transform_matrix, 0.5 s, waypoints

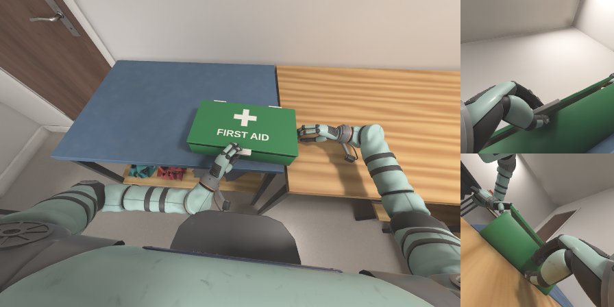R 481 -221 854, 11 71 -70, 10 69 72, 20, tips 13 23 104, 18 55 105, 3 56 105. L 369 11 898, 74 -57 -36, -42 2 -91, 16, tips 13 -27 105, 17 -54 106, 4 -57 106. Base. Head 6 54. Camera 130 7 1342, 47 6 -88, 10 -99 -1
right matrix: -0.989 0.097 0.108 0.481 0.145 0.690 0.709 -0.221 -0.005 0.717 -0.697 0.854; gripper: 0.020; thumb: 0.013 0.023 0.104; index: 0.018 0.055 0.105; middle: 0.003 0.056 0.105
left matrix: -0.526 -0.419 0.740 0.369 -0.821 0.024 -0.570 0.011 0.221 -0.908 -0.357 0.898; gripper: 0.016; thumb: 0.013 -0.027 0.105; index: 0.017 -0.054 0.106; middle: 0.004 -0.057 0.106
base: 0.000 0.000 0.000
head: 0.101 0.949

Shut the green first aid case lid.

right matrix: -0.989 0.098 0.109 0.481 0.147 0.687 0.711 -0.221 -0.005 0.720 -0.694 0.854; index: 0.018 0.056 0.105; middle: 0.003 0.057 0.106
left matrix: -0.525 -0.424 0.738 0.370 -0.822 0.026 -0.570 0.010 0.222 -0.905 -0.362 0.897; gripper: 0.000; thumb: 0.013 -0.027 0.104; index: 0.018 -0.050 0.105; middle: 0.004 -0.047 0.103
